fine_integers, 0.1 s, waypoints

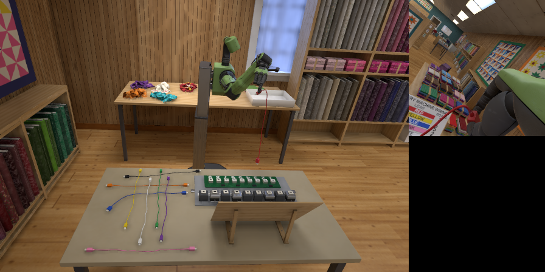R 186 -811 1431, -18 -49 -86, -17 -84 51, 5, tips 15 33 124, 15 61 125, 7 45 63, -10 44 56. Base. Camera -65 -2015 1801, -1 88 -47, 100 4 6
18639,-81056,143085,25916,-2858,-1702,531,1498,3298,12363,1540,6120,12530,684,4539,6288,-1005,4351,5603,0,0,0

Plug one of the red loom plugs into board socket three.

18556,-81034,142997,25904,-2817,-1708,0,1604,4242,12095,1632,5215,12250,679,4525,6326,-1003,4355,5595,1675,-18,-255
